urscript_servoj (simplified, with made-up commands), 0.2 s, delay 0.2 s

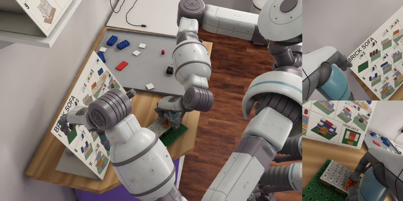R joints 129 -7 -96 117 65 -112 137, 476 250 44, 1 0 -100, 96 -29 1, 8, tips 25 36 134, 27 73 136, 9 55 83. L joints 53 75 27 108 79 -100 12, 579 605 302, 0 0 -100, -100 0 0, 119, tips 21 14 152, 30 -130 154, 6 -130 154. Torso joints 291. Base. Camera 107 1064 1183, 32 -58 -75, -87 -49 1
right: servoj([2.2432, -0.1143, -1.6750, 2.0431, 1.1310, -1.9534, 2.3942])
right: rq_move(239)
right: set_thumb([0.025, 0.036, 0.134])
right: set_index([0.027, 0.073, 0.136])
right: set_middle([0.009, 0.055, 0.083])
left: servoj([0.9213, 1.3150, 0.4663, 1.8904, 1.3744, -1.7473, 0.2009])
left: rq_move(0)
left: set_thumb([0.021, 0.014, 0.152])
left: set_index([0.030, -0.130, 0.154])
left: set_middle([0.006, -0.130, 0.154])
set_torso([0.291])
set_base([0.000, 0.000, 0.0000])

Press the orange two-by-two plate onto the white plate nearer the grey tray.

right: servoj([2.2405, -0.1107, -1.6794, 2.0446, 1.1264, -1.9503, 2.3933])
right: rq_move(255)
right: set_thumb([0.025, 0.040, 0.132])
right: set_index([0.028, 0.070, 0.134])
